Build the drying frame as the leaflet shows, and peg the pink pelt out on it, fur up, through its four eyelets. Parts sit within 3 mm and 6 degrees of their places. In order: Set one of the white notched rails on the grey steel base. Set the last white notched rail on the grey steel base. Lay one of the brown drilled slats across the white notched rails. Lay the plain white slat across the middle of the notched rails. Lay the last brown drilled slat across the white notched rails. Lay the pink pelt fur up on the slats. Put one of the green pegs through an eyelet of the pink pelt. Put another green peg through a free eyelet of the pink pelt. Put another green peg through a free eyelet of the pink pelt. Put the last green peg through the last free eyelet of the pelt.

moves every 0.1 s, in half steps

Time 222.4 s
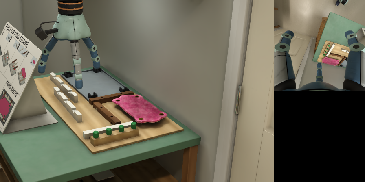C523 R465602516499600500469499595142t500418647i571541647m429541647e380533502

hold
R500492500
R502474501e500476500
R502458501501500498500e500452500
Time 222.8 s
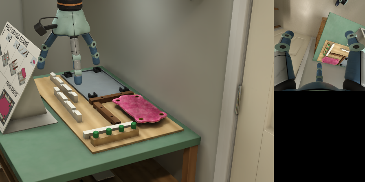C523 R465597516500600501469499595142t500418647i571541647m429541647e380532502

R506454502e500440500
R504470501e502448501
R498482499499500502500e502464501
R494500498
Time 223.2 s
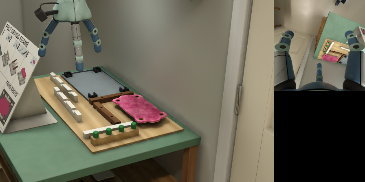C523 R466591516500600500469499595142t500418647i571541647m429541647e380520501

hold
hold
hold
hold
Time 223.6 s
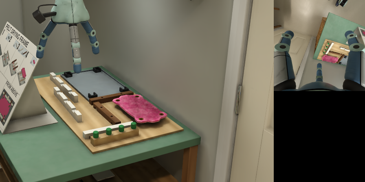C523 R465592516500600500469499595142t500418647i571541647m429541647e380520501

hold
B501504502
B503509505
B504514509
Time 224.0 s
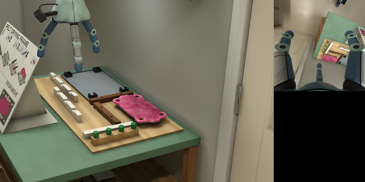C523 R464592519499600501468499595142t500418647i571541647m429541647e380520503

B505519512
B506524514
B507527515
B508531518
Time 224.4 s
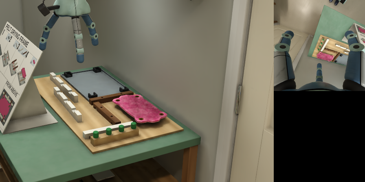C523 R463592536499600500464499593142t500418647i571541647m429541647e379520515

B509533520
B509535521
B510537521
B510537521
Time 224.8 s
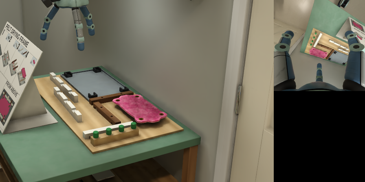C523 R459592560499600500458499591142t500418647i571541647m429541647e376520533

B509536522
B509535521
B509534520
B508531518
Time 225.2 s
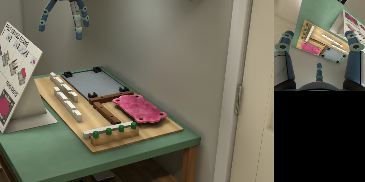C523 R453592583499600500452500588142t500418647i571541647m429541647e373520551

B507527516
B506523513
B505519511
B504514509
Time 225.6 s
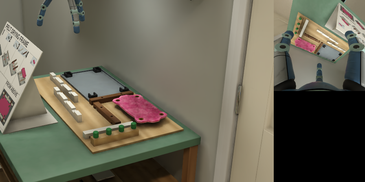C523 R449592597499600500449500586142t500418647i571541647m429541647e369520564

B503509506
hold
hold
hold
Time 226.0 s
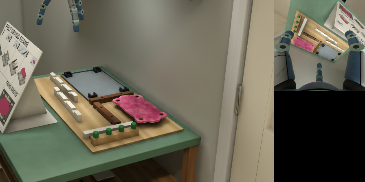C523 R449592599499600500448499586142t500418647i571541647m429541647e369520566

hold
hold
hold
hold
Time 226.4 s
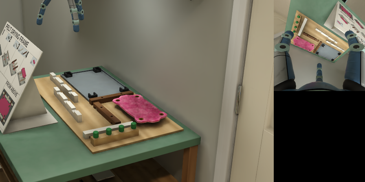C523 R449592599499600500448499586142t500418647i571541647m429541647e369520566

R506504484500496500500
R513508470500492500500
R520514449500486500500
R528520430498478499500
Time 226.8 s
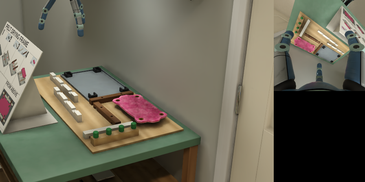C523 R452594591499600500441499581142t500418647i571541647m429541647e370521564

R531522422498474499500
R531520425498474499500
R526514440500482500500
R517510461500490500500
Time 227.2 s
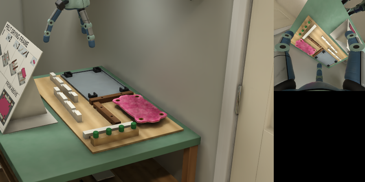C523 R459598577499600501429499570142t500418647i571541647m429541647e374522561

R506506480
hold
R500500500498500499500
hold
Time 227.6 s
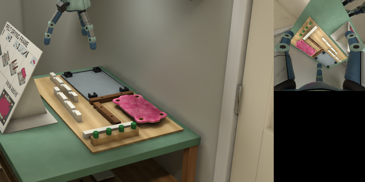C523 R459599575500600500428500570142t500418647i571541647m429541647e374522560

R500500500
hold
hold
R496508517500506500500t500512500i490494500m510494500
R493518536500512500500
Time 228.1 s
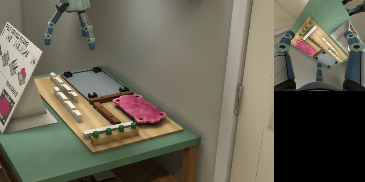C523 R458600577500600500430500572135t500425647i565538647m435538647e374522560

R488530557500522500500t500511500i491495500m509495500
R485540572500530500500t500507499i491495499m509495499
R485542576501534498500t500506500i491495500m509495500
R484540574503536499500t500505500i491495500m509495500
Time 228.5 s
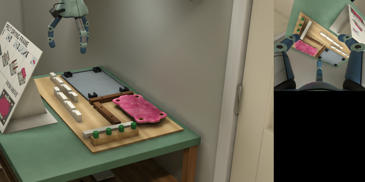C523 R455608593500600499449501586111t500435647i554531647m446531647e375523565

R484538571502538501500t500506500i490494500m510494500
R486538568502538501500t500507500i490494500m510494500
R486536563503536499500t500508500i490494500m510494500
R486534560501536498500t500508500i490494500m510494500
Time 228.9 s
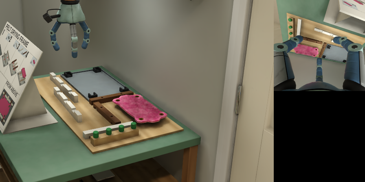C523 R451616607500600500475500597088t500443647i543525647m457525647e377525571

R487532559500536500500t500508500i490494500m510494500
R486532560502538501500t500508500i489494500m511494500
R489532560503536499500t500508500i489494500m511494500
R489532560503536499500t500511500i490494500m510494500
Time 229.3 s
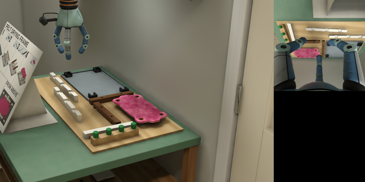C523 R448624621500600500503500600062t500453647i531518647m469518647e379528578

R488532557500538500500t500512500i495497500m505497500
R488532557500538500500t500512500i496498500m504498500
R487532559503536499500t500509500i499499500m501499500
R487532559503536499500t500506498i490494496m510494496
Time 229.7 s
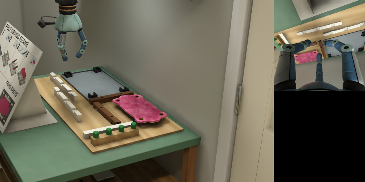C523 R445631633500600500531500595046t500467647i526515647m474515647e381533585

R487530559500536500500t500505500i499499500m501500500
R487534559500536500500t500506499i493496498m507496498
R488536562503538499500t500511497i489494496m511494496
R486538560503538499500t500500501i503502501m497502501
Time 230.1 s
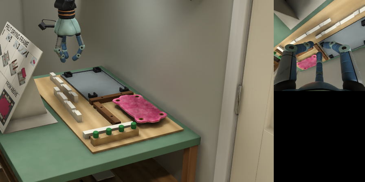C523 R442638647500600500557500582025t500476645i516509644m484509644e383538593

R485542562502538501500t500497501
R482550563502536501500
R483558561500536500500
R483566558501536498500
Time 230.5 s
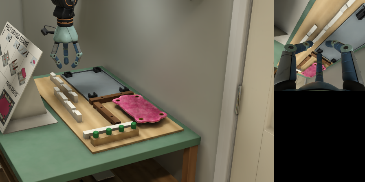C523 R438650660500600499578501563041t500471646i525514647m475514647e385547602

R481572553503532499500
R480572544503526499500
R485560533501514498500
R488544521
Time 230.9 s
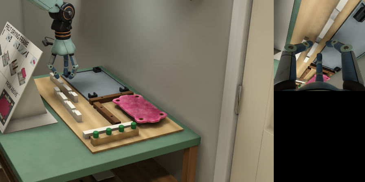C523 R434664669500600499587500550042t500471646i525514647m475515647e386557610

R494522508
R499506502502500501500
hold
hold
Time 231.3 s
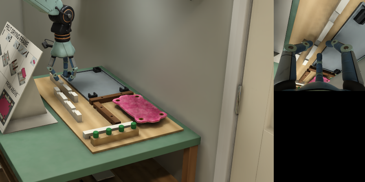C523 R434666669500600500587500550042t500471646i525514647m475515647e386559611

hold
R499514497
R499530497
R499536497
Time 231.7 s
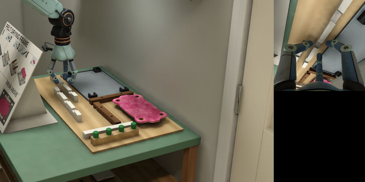C523 R434670669500600500587500550042t500471646i525514647m475515647e387560612

R501534498
R500532500
R500526500
R500516500
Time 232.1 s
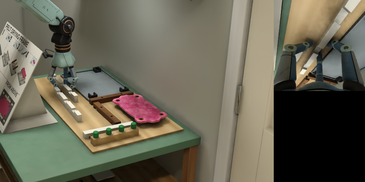C523 R434676669500600500587500550042t500471646i525514647m475515647e388564613

hold
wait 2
Rt500504502i495497500m505497500
Rt500506501
Rt500506501
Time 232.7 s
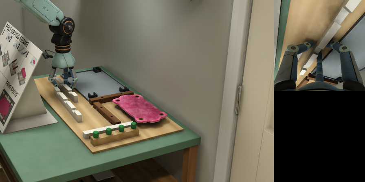C523 R434677669500600500587500550033t500475648i521512647m479512647e388564613

Rt500507500
Rt500508499
Rt500508499
Rt500509498
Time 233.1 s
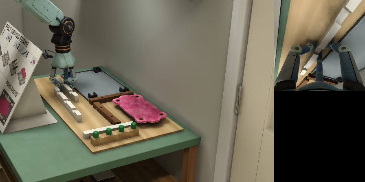C523 R434677669500600500587500550027t500482647i520512647m480512647e388564613

Rt500507499
Rt500507499m500498500
Rt500508499i499497500m501496500
Rt500509497i499495499m501495499
Ri499494498m501493498
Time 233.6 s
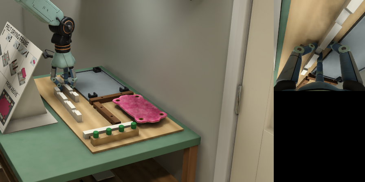C523 R434676669500600500587500550026t500485649i520513647m480513647e388564613

R500498500t500508497i499492498m501492498
R500486500
R502470501
R503450502
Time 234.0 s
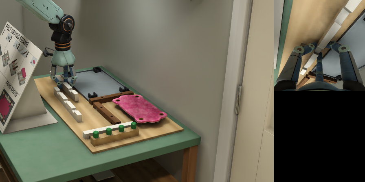C523 R434673669500600500587500550025t500484649i520512647m480512647e388562613

R512438508499500502500
R539448521497500505500
R561472534496502507500
R566502537496502507500
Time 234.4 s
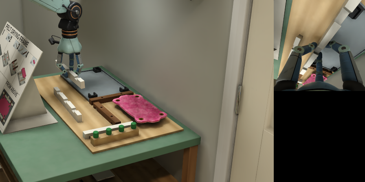C523 R441663673497600498587503550025t500484649i520511647m480511647e390567614

R558524532497500505500
R534534518
R511532505
R502518501
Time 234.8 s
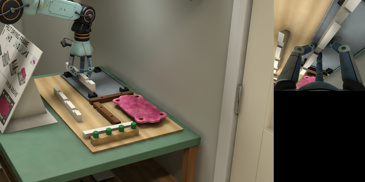C523 R449668678494600497587507550025t500484649i520511647m480511647e395586617

hold
hold
hold
hold
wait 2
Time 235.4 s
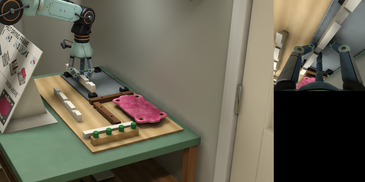C523 R449669678495600497587506550025t500484649i520511647m480511647e395586617

R500502500499500502500
R498504499498500503500
R498506499497500505500
R499506502
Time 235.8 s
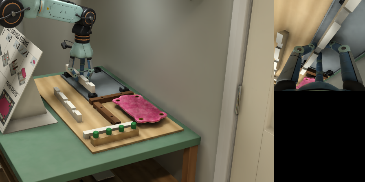C523 R449670678493600495586509550025t500484649i520511647m480511647e396590618

R499508502499500502500
R500508500
R500508500
R500510500
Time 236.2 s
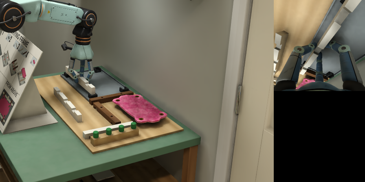C523 R449672678492600495586510550025t500484649i520511647m480511647e396592618

R500510500
R500510500
R500510500
R500508500
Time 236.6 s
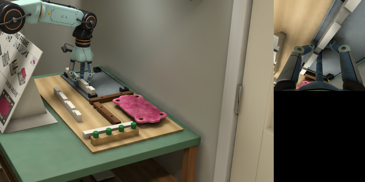C523 R449674678492600495586510550025t500484649i520511647m480511647e396594618

R500504500
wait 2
R500502500t500505498i499500500m501500500
Rt500499500i499500500m501500500
Rt500498500i502501500m498501500
Rt500496500i504501500m496501500
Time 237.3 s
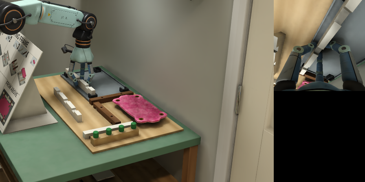C523 R449675678492600495586510550028t500482649i520513647m480513647e396594618

Rt500485498i510505500m490504500
Rt500479497i518509499m483509499
Rt500485498i512507500m488507500
Rt500494499i504502500m496502500
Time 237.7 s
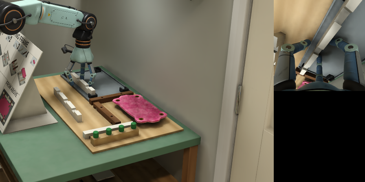C523 R449675678492600495586510550061t500464647i534520646m466520647e396594618

Ri497498500m503498500
hold
hold
Rt500501500
R500496500
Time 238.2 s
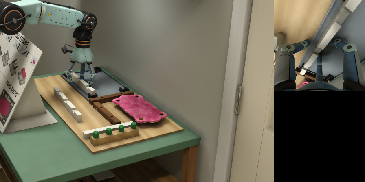C523 R449675678492600495586510550055t500464647i531518646m469518647e396594618

R500490500
R500480500
R500468500
R498454492
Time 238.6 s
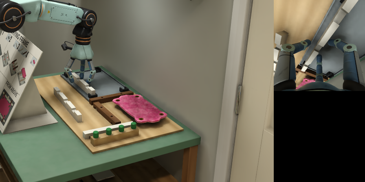C523 R449670678492600495586510550055t500465647i531518646m469518647e396592618

R496440478
R494444452501502498500
R490470421502502497500
R487488402503502495500
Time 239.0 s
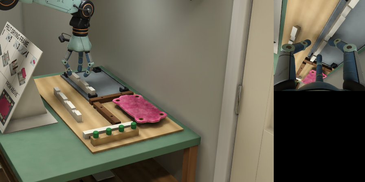C523 R448660668494600496587507549055t500465647i531518646m469518647e394569611

R483496397503502495500
R484500395501504496500
R485500396501504496500
R486504399501502496500
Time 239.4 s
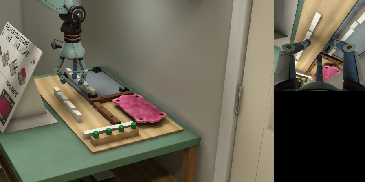C523 R445660645498600499588502547055t500465647i531518646m469518647e391550598

R485510403499502497500
R489520427501502498500
R496530463
R499528490
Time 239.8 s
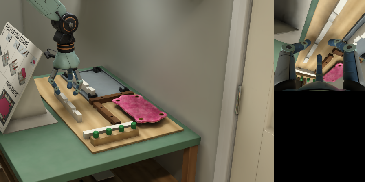C523 R443664629500600501589500546055t500465647i531518646m469518647e390544591

hold
R500502500
hold
hold
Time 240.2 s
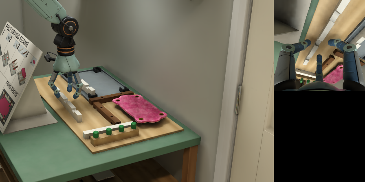C523 R443666629500600500589500546055t500465647i531518646m469518647e391544591

hold
R500514500t500506500i496498500m504498500
R500530500
R500536500i496498500m504498500
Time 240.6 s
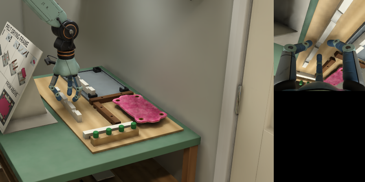C523 R443670629500600500589500546047t500470647i528516646m472516647e392546592

R500534500i499499500m501499500
R500532500t500505498i495497498m506497498
R500528500t500500499i498499500m502499500
R500516500t500499500
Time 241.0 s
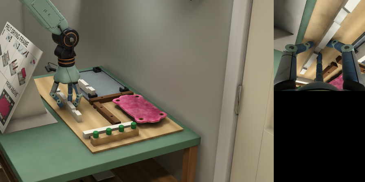C523 R443676629500600500589500546040t500473646i525514646m476514646e395550594

hold
hold
hold
Rt500506501i496498500m504497500
hold
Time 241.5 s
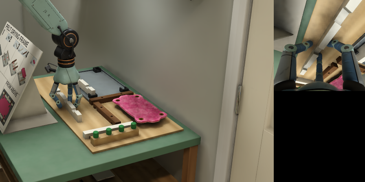C523 R443676629500600500589500546040t500472647i525514646m476514647e395550594

Rt500506500i496497500m505497500
Rt500507500i497498500
Rt500507500
Rt500507499
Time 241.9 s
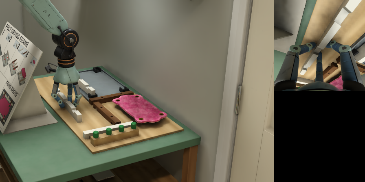C523 R443676629500600500589500546028t500481647i520512646m480512647e395550594

Rt500508498
Rt500508499
Ri499498501
Rt500505499i498497500m500497499
